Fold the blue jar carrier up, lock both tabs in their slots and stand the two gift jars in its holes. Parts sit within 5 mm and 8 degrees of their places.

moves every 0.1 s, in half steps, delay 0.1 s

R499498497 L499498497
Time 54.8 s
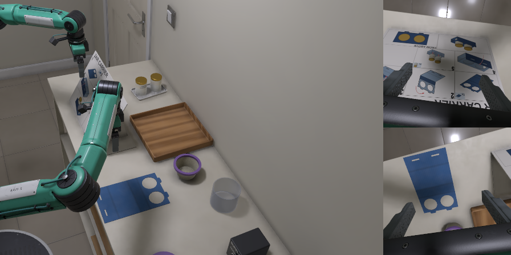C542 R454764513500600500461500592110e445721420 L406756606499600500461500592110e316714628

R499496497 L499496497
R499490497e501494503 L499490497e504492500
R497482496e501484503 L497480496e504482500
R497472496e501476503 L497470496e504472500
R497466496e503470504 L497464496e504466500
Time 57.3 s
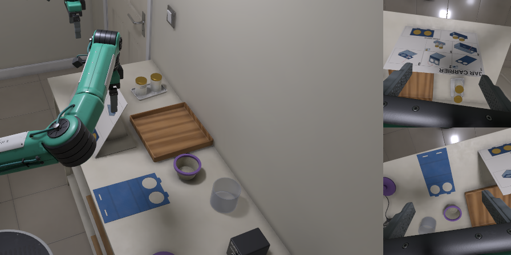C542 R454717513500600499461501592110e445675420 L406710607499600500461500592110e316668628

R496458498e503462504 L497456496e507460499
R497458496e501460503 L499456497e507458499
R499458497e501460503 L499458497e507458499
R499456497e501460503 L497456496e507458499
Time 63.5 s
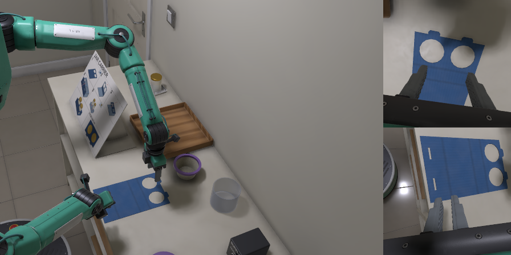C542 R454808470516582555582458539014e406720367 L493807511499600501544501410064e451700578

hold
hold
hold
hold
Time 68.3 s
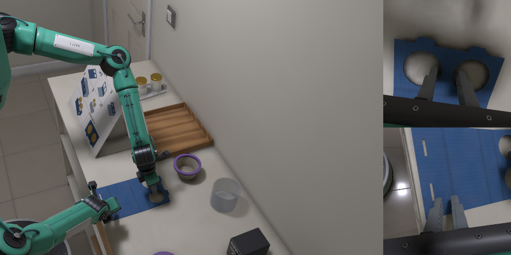C542 R457826478516582555582458539014e410730379 L493830511518598508543500410032e448718573

R498510500 L498506500
R498516500 L498504502500500500468
R496518500
R496512500
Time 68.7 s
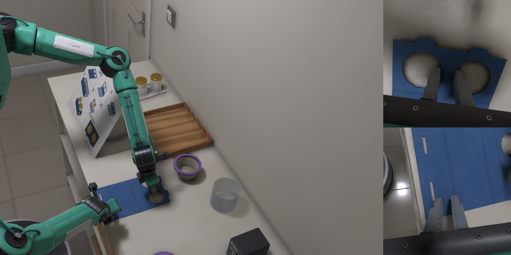C542 R458828478516582555582458539013e410732380 L493831512518598508543500410021e448719572

R496510500
hold
hold
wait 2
L500500500
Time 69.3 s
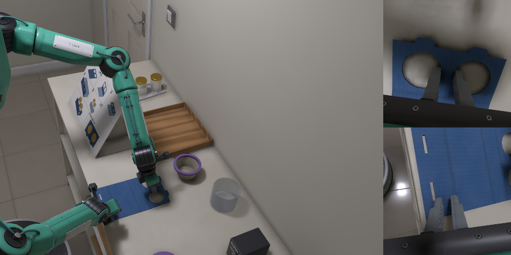C542 R458828478517582555582457539013e410732380 L493831512518598508543500410021e448719572

hold
hold
L500500500500500500511
hold
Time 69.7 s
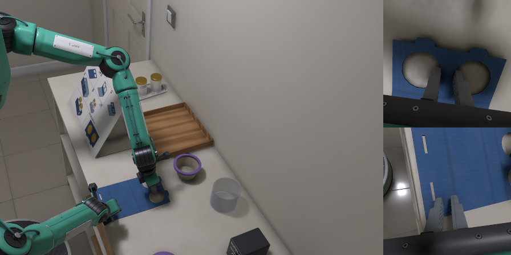C542 R458828478517582555582457539013e410732380 L493831512517598508543500410021e448720572

hold
L498498500
hold
L498498502498500502500
L500500502497500506500
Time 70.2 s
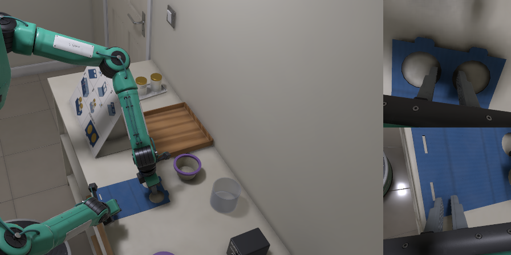C542 R458828478516582555582457539013e410732380 L493831511517598508543500410032e448720572

L500500502495500510500
L498500500495500510500
L500500500497500506500
hold
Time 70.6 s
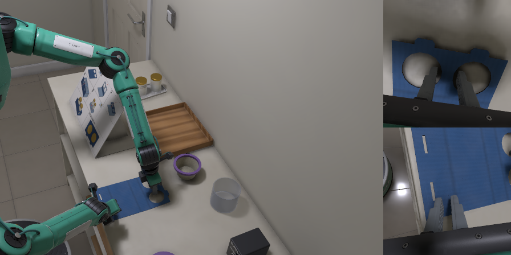C542 R458828478517582555582457539013e410732380 L493832512510599505543500410032e447721573

hold
hold
L498500500500500500468
hold
hold
